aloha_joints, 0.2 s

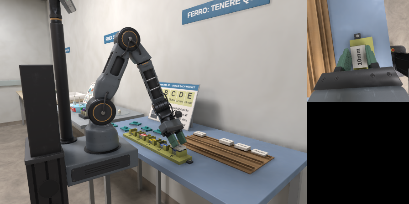R joints 9 17 142 -79 39 -34, 352 -163 67, 7 -64 -77, -99 -11 0, 39. Torso joints 524. Base. Camera -182 -823 395, 52 84 -17, 85 -53 -2
[0.155, 0.294, 2.475, -1.379, 0.680, -0.586, 0.41, 0.524, 0.000, 0.000, 0.000]

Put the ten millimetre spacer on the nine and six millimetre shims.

[0.154, 0.326, 2.473, -1.414, 0.675, -0.540, 0.30, 0.524, 0.000, 0.000, 0.000]
